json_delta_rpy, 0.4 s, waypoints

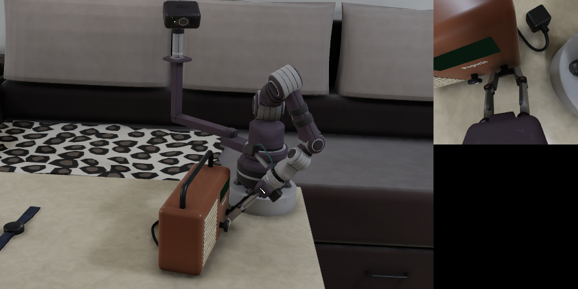R 156 63 48, 40 -54 -74, -84 -54 -6, 31. Camera 1065 926 667, -65 -67 -35, -73 68 4

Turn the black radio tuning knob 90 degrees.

{"arm": {"position": {"x": -0.7, "y": -1.2, "z": -0.1}, "rotation": {"roll": 7.4, "pitch": -11.4, "yaw": -0.2}, "grip": 0.24}}
